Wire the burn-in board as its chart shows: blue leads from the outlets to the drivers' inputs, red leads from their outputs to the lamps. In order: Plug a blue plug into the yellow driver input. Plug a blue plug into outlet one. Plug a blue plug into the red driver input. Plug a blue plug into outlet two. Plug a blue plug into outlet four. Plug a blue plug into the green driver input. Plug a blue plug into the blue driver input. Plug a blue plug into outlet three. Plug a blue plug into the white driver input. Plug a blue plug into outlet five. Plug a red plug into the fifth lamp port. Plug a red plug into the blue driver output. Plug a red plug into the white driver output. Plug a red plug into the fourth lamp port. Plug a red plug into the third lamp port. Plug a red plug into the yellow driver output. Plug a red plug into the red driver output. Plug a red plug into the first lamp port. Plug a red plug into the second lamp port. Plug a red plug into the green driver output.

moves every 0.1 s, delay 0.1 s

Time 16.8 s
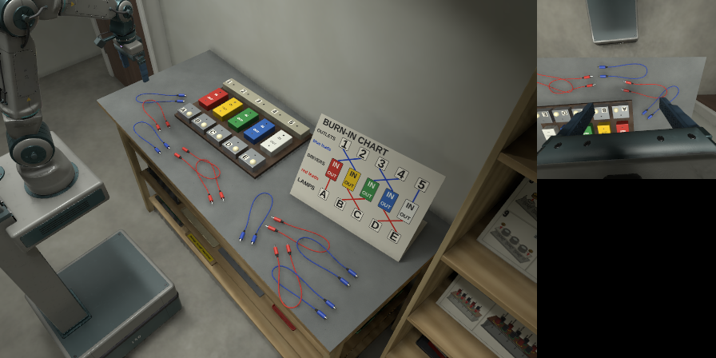C549 R382722565500600500430500572110e343627495

hold
B499500497
B497500489
B495500478
B492500466
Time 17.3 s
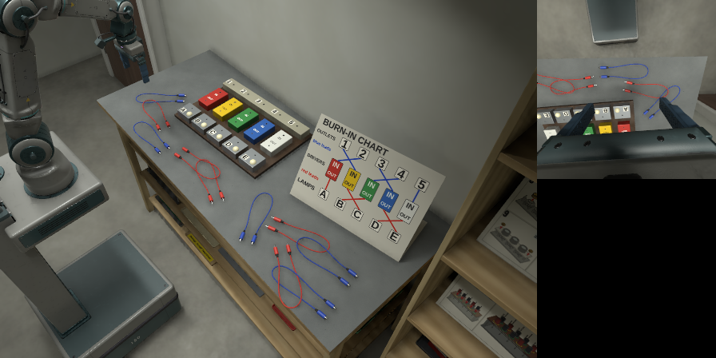C549 R383722563500600500432500573110e343627495

R501500499 B489500456
B487501447
B485501440
B483501433
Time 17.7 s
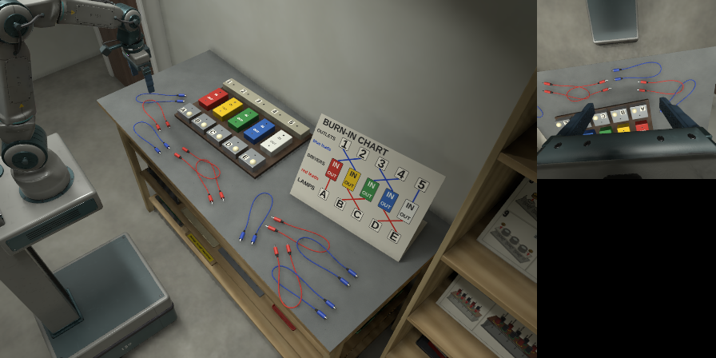C549 R392722549500600500442500582110e343627488

B482501428
R500499499 B481501422
B480502419
B479502418
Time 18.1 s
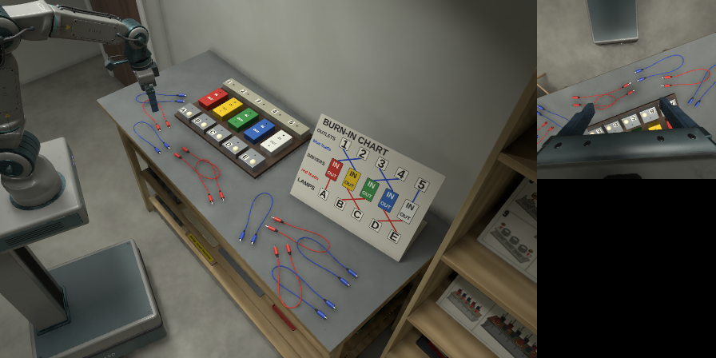C549 R402722525500600500461500592110e340627476

B479502419
R500500500 B480502422
B481502424
B482501429
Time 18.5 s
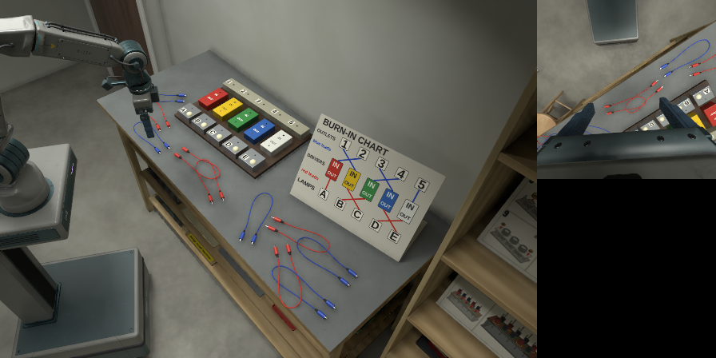C549 R406722497500600500484500599110e334627464

B483501435
R500500501 B485501442
B488501449
B490501459
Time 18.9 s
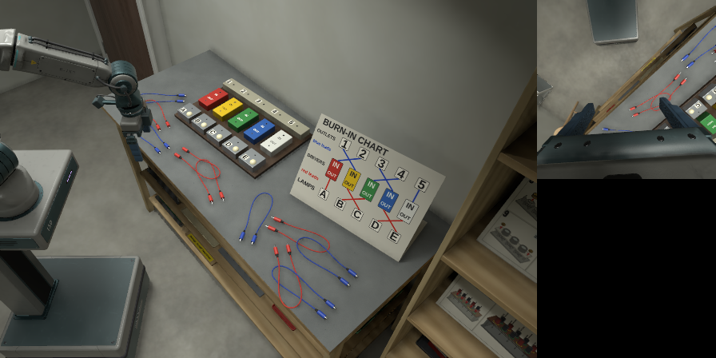C549 R404722474500600500503500600110e327627455

B492501470
R499500501 B495501481
B498500491
R501500501 B507500498
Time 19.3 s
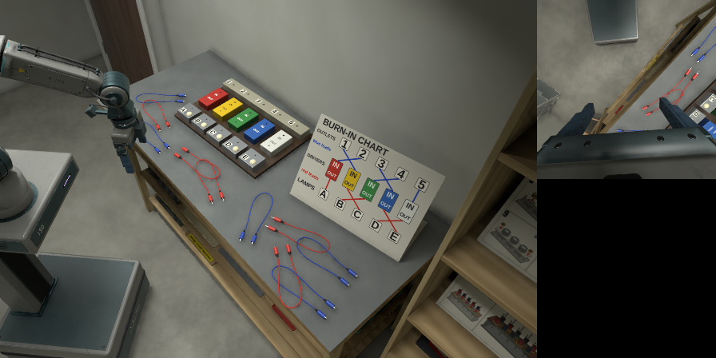C549 R402722465500600500511500599110e323627451

B522500500
R502501500 B538500500
B548500498
B551500498
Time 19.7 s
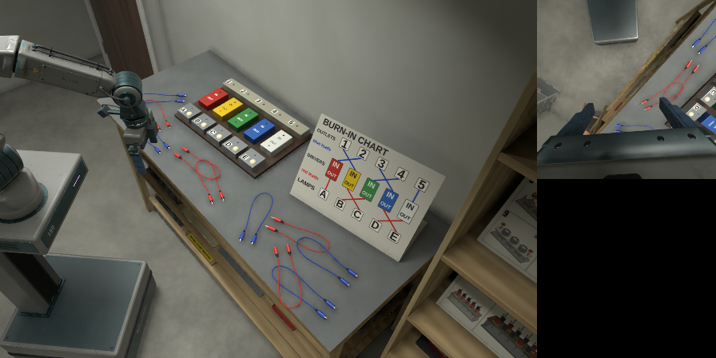C549 R413722465500600500511500599110e331627450

B545500498
B533500498
B517500499
B505500504
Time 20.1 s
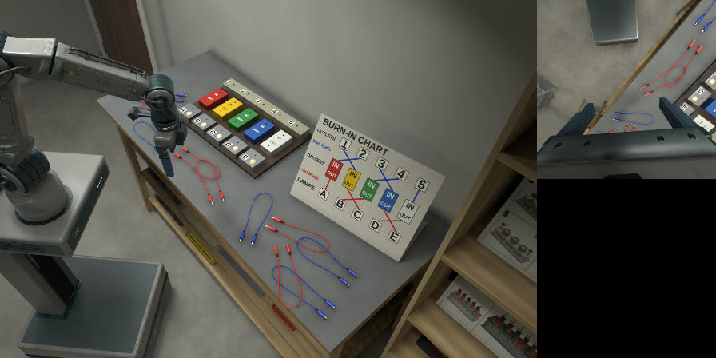C549 R430722462499600500511500599110e350627448

B503500514
B507500528
R502501501 B512501539
B515501548
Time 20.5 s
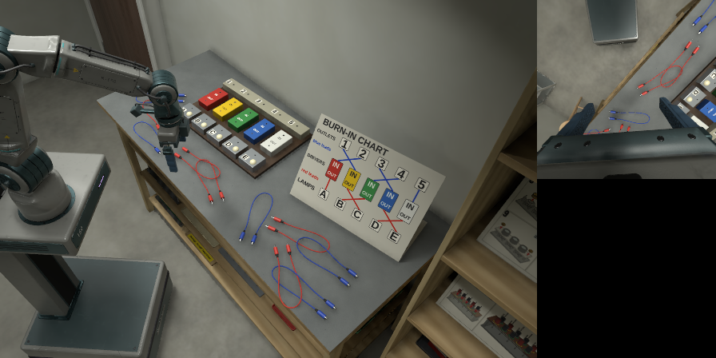C549 R432722468500600500506500600110e353627449

B518501555
R500500501 B521501562
R500500501 B523502569
B525502574
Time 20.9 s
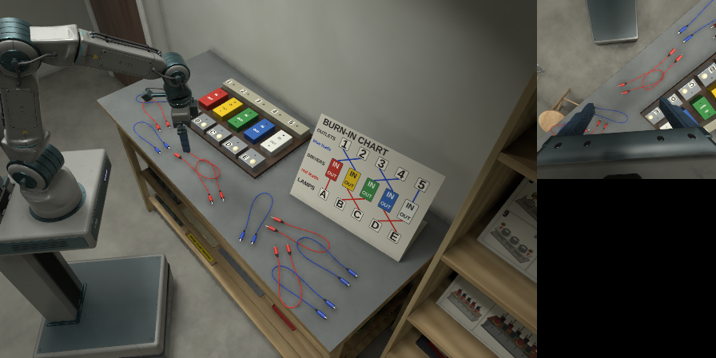C549 R436722489500600500489500599110e361627456

B526502577
B526502578
B526502579
B526502578
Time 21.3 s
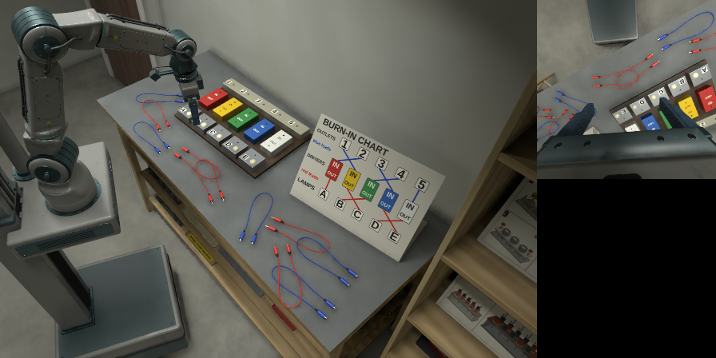C549 R436722517500600500466500594110e370627468

B525502575
B523502571
B521502565
B519502557
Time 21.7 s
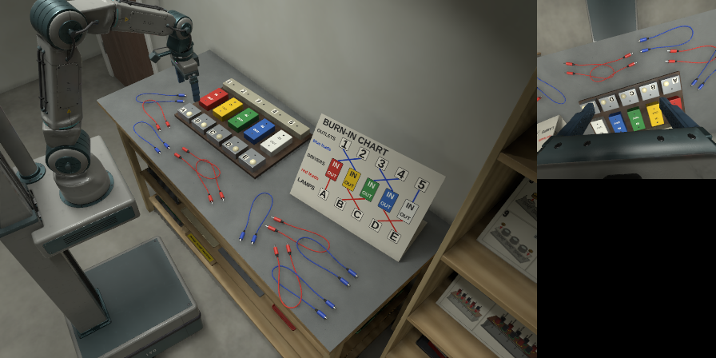C549 R430722543500600500446500584110e377627481

B517501549
B513501539
B509501530
R500499499 B506501519
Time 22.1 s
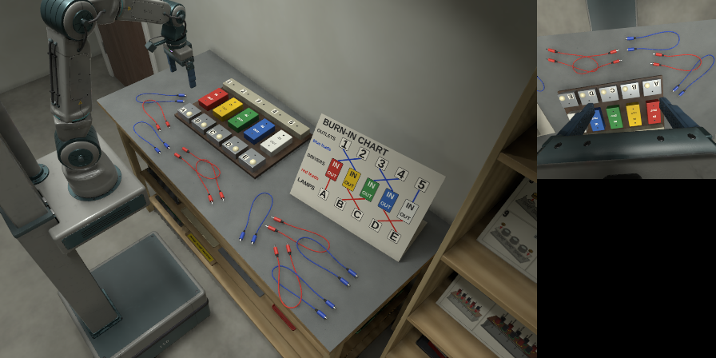C549 R423722559500600500435500576110e379627491

B503501509
R501500499
hold
hold
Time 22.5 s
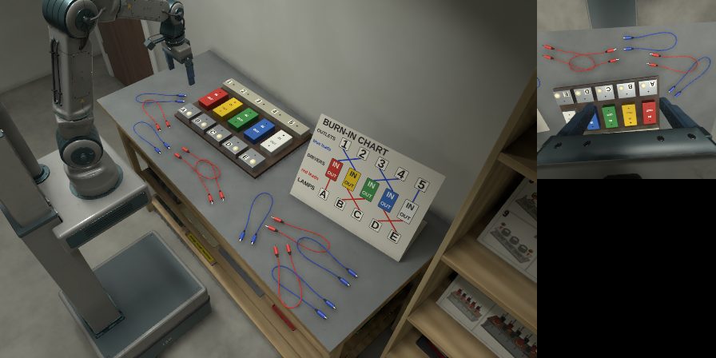C549 R422722561500600500434500575110e380627493

hold
R497493498498495502460 B500500500
R491488495496490504460
R481495490493484506460
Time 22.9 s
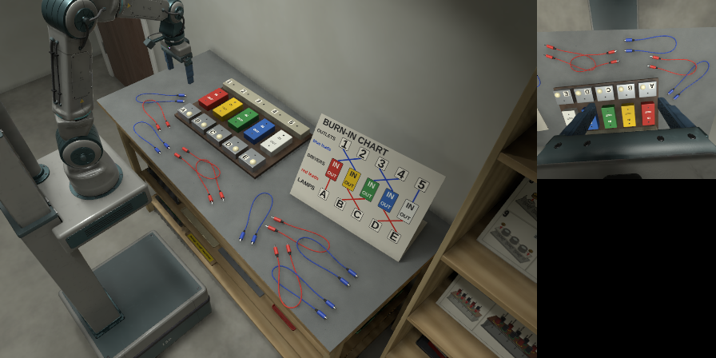C549 R421720560498600498430500572089e380627493

R473506485491479507461
R470516484489477507500
R471523485488477507500
R473528486488476506500
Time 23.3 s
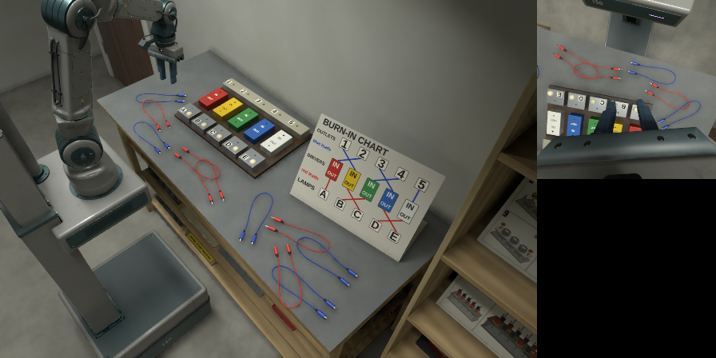C549 R410724554491598482412501547034e379627493

R475530488488476505500
R477532488487477503500
R479534489487477502500
R481535491487477501500
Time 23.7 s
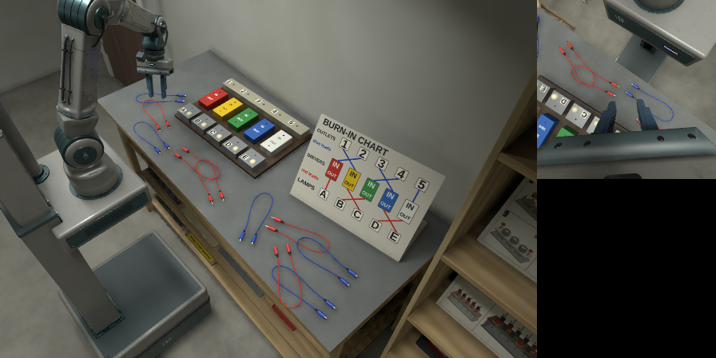C549 R400737549495592462401500514034e385630501

R483536492487477500500
R485537493487477499500
R487538493488477498500
R489539494488476497500e509529545
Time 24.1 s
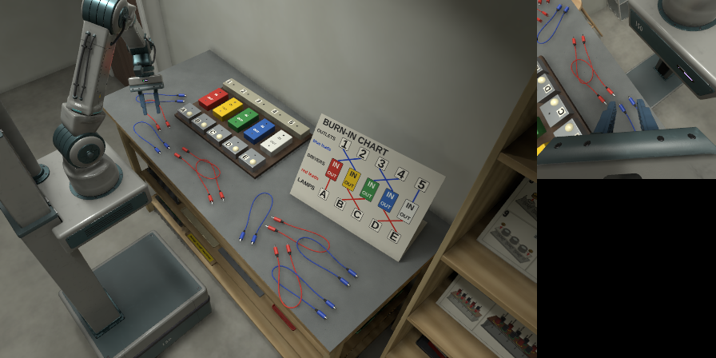C549 R393753545511583445402500479034e392638516

R490540495488476496500e504533548
R492540497489477494500e497536549
R494538498490478493500
R496532498492481494500
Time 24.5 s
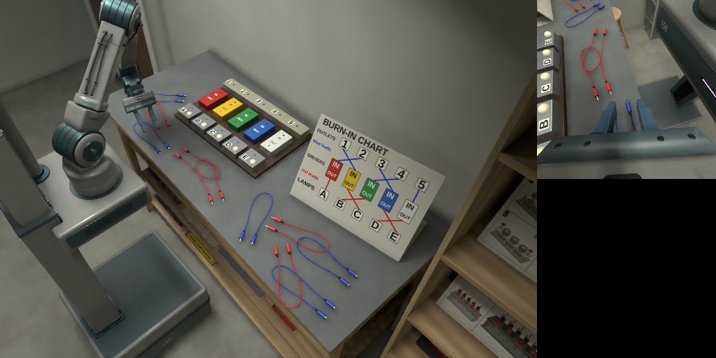C549 R389770543537571440415500447034e393652536

R498523499494486496500
R499512499497493498500
hold
hold
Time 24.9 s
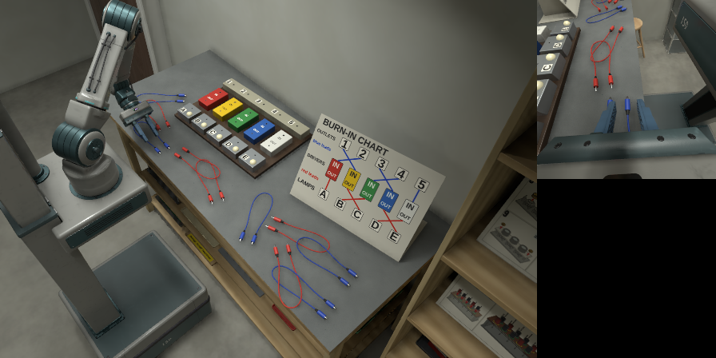C549 R388778543551564442425500434034e389663548

R500500500
R500502499500500500490
R504509495499501498500
R508517490497503497500
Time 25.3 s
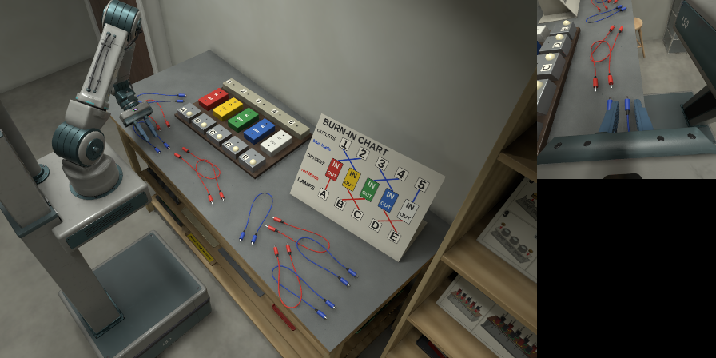C549 R388779542551564442425500434024e389663549

R508523491496503497500
R506524493497502498500
R503518496
R501511499
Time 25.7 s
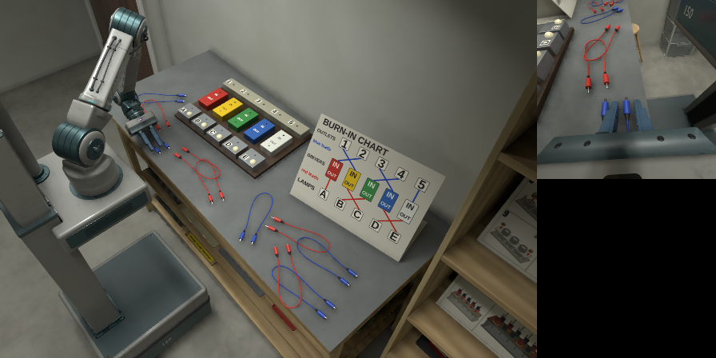C549 R391788539551559437423500437024e390672554

hold
R500502500
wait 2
R500501500
R500500500
hold
R500499500
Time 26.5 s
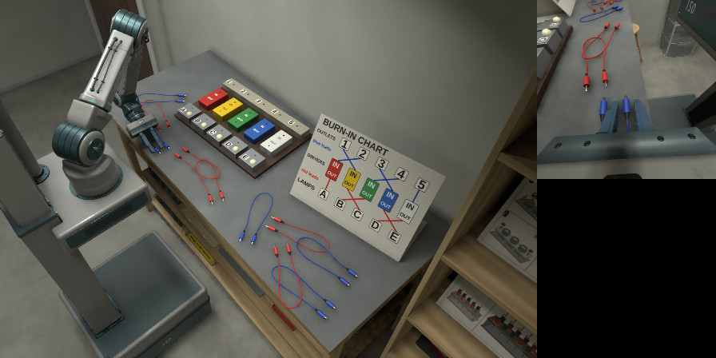C549 R392789539551559437423500436024e390674555

R500499500500500500476
hold
hold
hold
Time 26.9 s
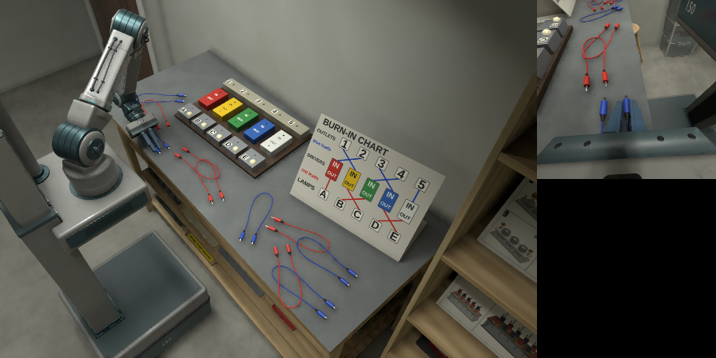C549 R391789539551559438423500436011e390674555

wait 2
R503490502502501502500
R507479505505502504500
R517472512511504508500e519461462
R527471521516506512500e526456449
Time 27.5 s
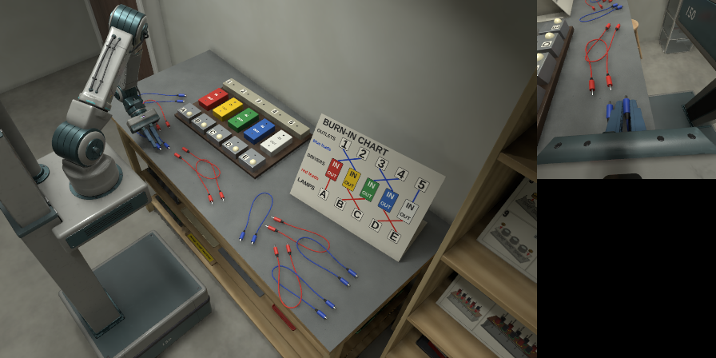C549 R393784541547564440422500438011e391668551

R535473526519507514500e526460444
R538477529520507514500e523468447
R539481532521507513500e522478452
R541483533522507513500
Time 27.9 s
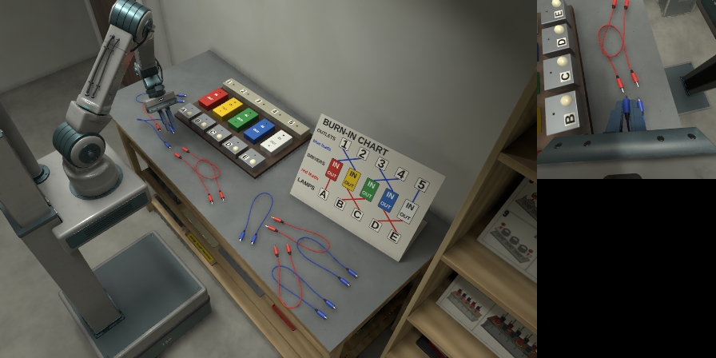C549 R408773552527586457416499446011e402652529

R542484532522507512500
R542486532522507512500
R542488533523507511500
R543490534524507510500
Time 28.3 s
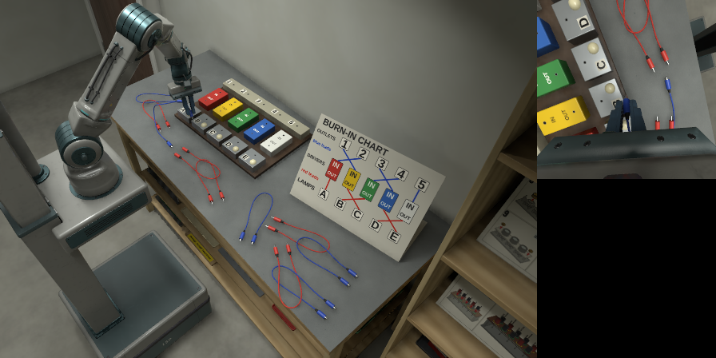C549 R426766566506599486410499455011e412648512

R543491534524507510500e535519469
R543493534524507510500e538526470
R543496534524508509500e538532472
R542499534524508509500e537538474
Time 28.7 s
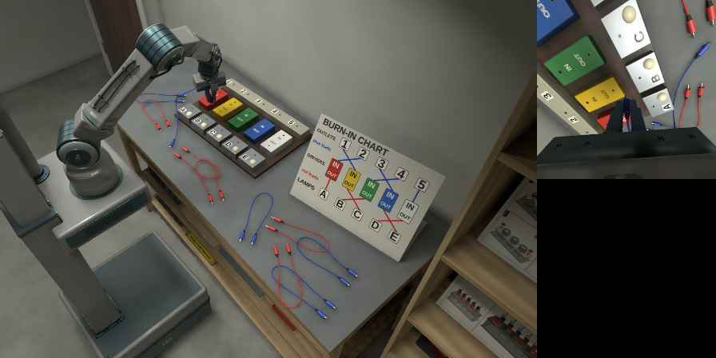C549 R444763581492598520406500465011e426656500

R541504533525507508500
R538511530524507507500
R526518521518505505500
R512522512511503503500
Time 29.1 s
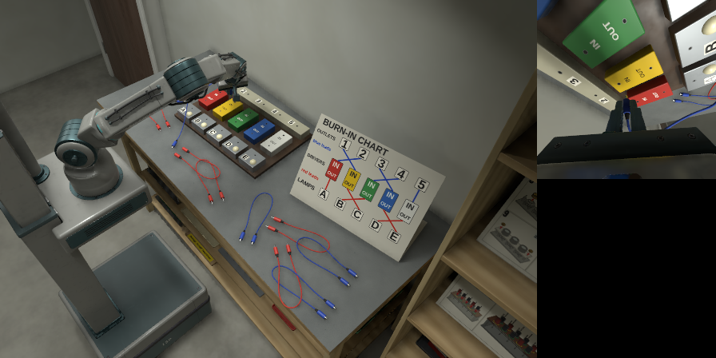C549 R461765594486584552403500475011e441673490

R502515505505502501500
R500506502
R499501500
hold
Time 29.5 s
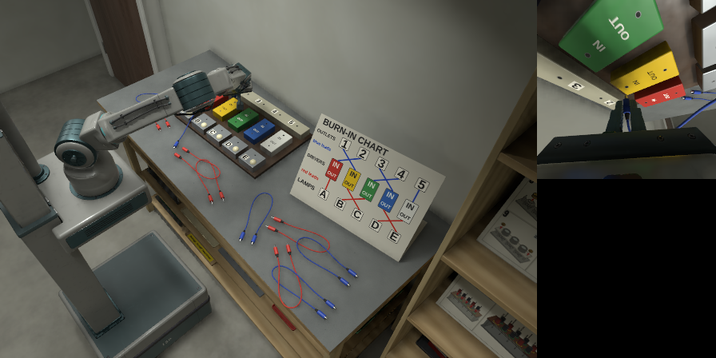C549 R463770596486580558403500477011e446682488

hold
hold
hold
hold
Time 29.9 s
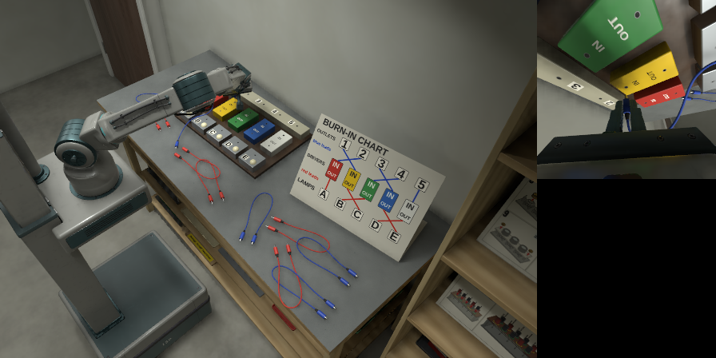C549 R463770596486580558403500477011e446682488

hold
hold
hold
hold
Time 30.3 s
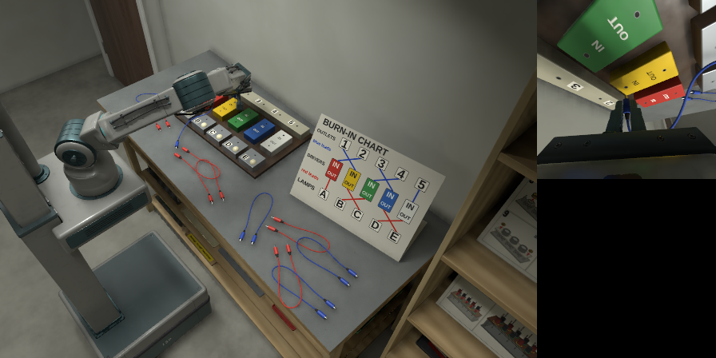C549 R463770596486580558403500477011e446682488

hold
hold
hold
hold
R499507501
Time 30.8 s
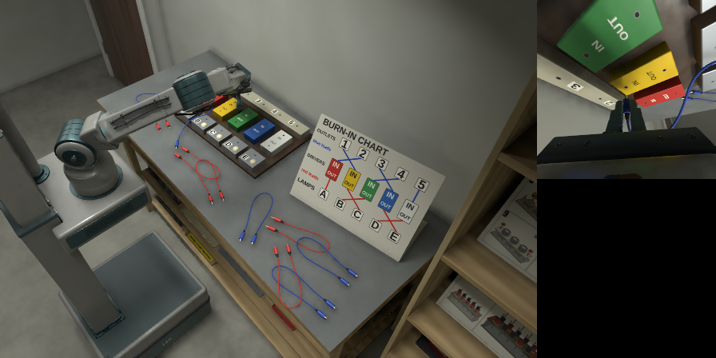C549 R463770596486580558403500477011e446682488

R498513502499500500500
R498513502
R499510501
R501508500
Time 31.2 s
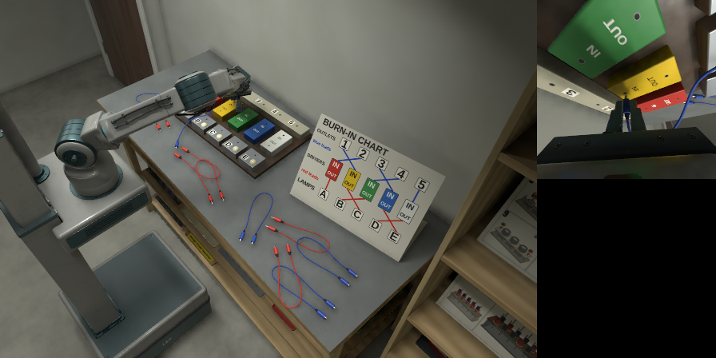C549 R462775597486581557403500477011e446684490

R501507500
R500505500
hold
R500503500
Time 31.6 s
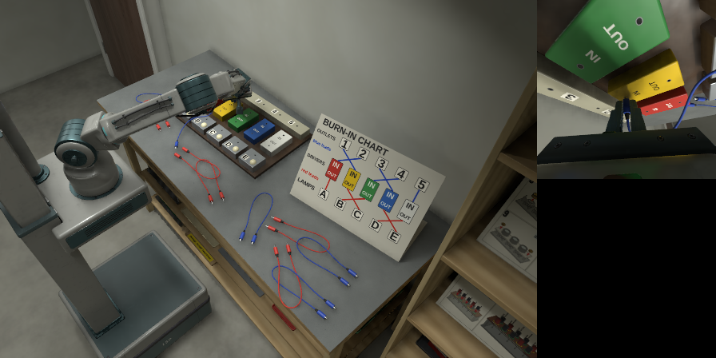C549 R462776597486580558403500477011e447686490

hold
hold
R499505500
R499508500
R499510500
